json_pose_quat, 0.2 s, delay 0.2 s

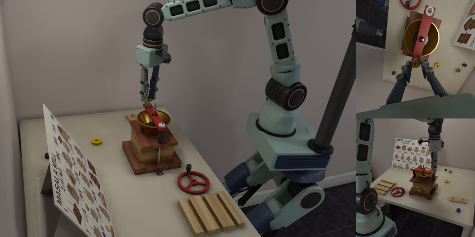R 507 -62 220, 0 0 -100, 73 68 0, 28. Camera 648 1057 783, -19 -85 -50, -98 16 11
{"arm": {"position": [0.507, -0.062, 0.220], "rotation": [0.000, 0.397, 0.918, -0.002], "gripper": 0.028}}

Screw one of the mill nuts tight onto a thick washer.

{"arm": {"position": [0.507, -0.062, 0.213], "rotation": [0.001, 0.397, 0.918, -0.002], "gripper": 0.017}}
